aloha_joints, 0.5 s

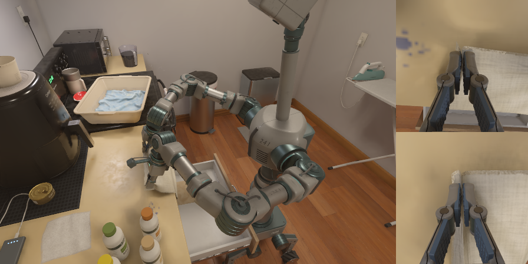R joints 121 28 -99 90 -95 90 -32, 613 -147 490, 34 -19 -92, -94 -8 -33, 2. L joints 110 22 -83 87 -100 93 -111, 610 62 491, 34 0 -94, 7 -100 3, 2. Torso joints 221. Base. Camera 568 614 1170, -21 -75 -62, -97 26 1
[1.913, 0.388, -1.447, 1.521, -1.737, 1.615, -1.943, 0.02, 2.104, 0.491, -1.736, 1.573, -1.650, 1.575, -0.567, 0.02, 0.221, 0.000, 0.000, 0.000]

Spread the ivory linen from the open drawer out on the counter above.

[1.894, 0.253, -1.497, 1.118, -1.882, 1.433, -2.183, 0.00, 2.028, 0.357, -1.752, 1.206, -1.790, 1.411, -0.746, 0.00, 0.221, 0.000, 0.000, 0.000]
